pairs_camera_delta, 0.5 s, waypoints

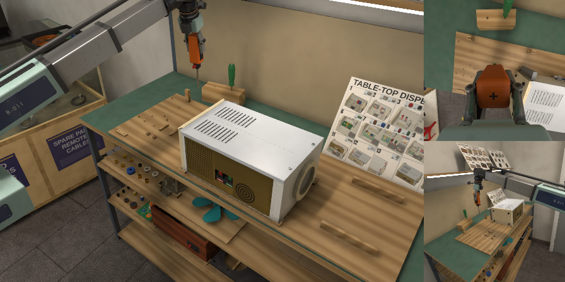R -59 -347 1282, 14 63 76, 90 24 -36, 41. Base. Camera 829, -2 -80 -60

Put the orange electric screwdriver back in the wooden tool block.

position x=+8 y=-29 z=+140 rotation rx=+0.4 ry=+0.2 rz=+0.5 grip=-10 | base forward=+0 left=+0 turn_left=+0.0
